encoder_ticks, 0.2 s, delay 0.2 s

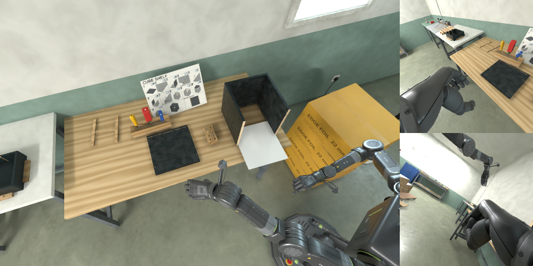R joints 59 51 -83 123 -41 -3 102, 394 22 825, 23 70 -68, 29 62 73, 0, tips 21 44 80, 18 48 125, 6 43 75, -10 40 66, -23 39 60. L joints 116 23 -29 17 25 -79 38, 734 431 1149, 30 -30 -91, -70 -71 0, 43, tips 15 -18 124, 21 -76 126, 4 -76 125, -13 -76 122, -27 -79 109. Torso joints 192. Base. Camera 522 613 2033, 38 -35 -86, -69 -72 -2
2718,2627,1108,3448,1577,2011,3204,0,21,44,80,18,48,125,6,43,75,-10,40,66,-23,39,60,3372,2308,1723,2246,2332,1152,2476,43,15,-18,124,21,-76,126,4,-76,125,-13,-76,122,-27,-79,109,192,0,0,2048

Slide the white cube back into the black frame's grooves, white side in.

2720,2626,1107,3448,1578,2011,3204,0,22,44,80,18,48,125,6,43,75,-10,40,66,-23,39,60,3372,2308,1723,2243,2332,1153,2475,43,15,-18,125,21,-76,125,4,-76,125,-13,-76,121,-27,-79,109,192,5,18,2020
